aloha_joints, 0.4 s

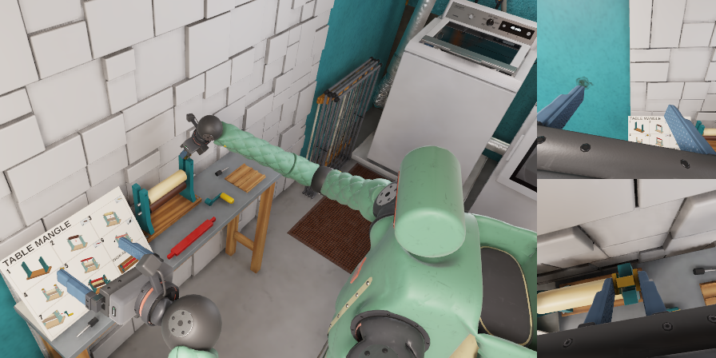R joints 33 45 -17 104 -146 93 36, 846 -492 1038, 52 -17 -84, -30 -95 0, 33. L joints 65 78 -31 143 47 -59 -136, 612 309 1481, 96 -26 -7, -27 -93 -25, 110. Torso joints 753. Base. Camera 269 654 2090, 16 -73 -67, -94 -31 11
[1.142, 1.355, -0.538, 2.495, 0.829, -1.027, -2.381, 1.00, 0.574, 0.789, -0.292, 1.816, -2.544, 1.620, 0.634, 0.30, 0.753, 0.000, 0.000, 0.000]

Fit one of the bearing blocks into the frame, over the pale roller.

[1.142, 1.354, -0.538, 2.494, 0.828, -1.027, -2.382, 1.00, 0.560, 0.788, -0.288, 1.814, -2.539, 1.598, 0.632, 0.00, 0.753, 0.000, 0.000, 0.000]
